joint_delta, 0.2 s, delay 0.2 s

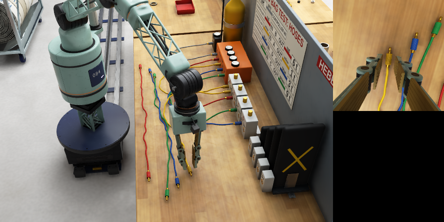R joints 24 58 62 -4 54 27, 978 -446 848, 9 -11 -99, -75 -66 0, 28. Torso joints 34. Base. Camera 1419 -1261 1895, -41 64 -65, 86 51 -4

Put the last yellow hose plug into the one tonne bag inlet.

R500507509499483501500 B500500500
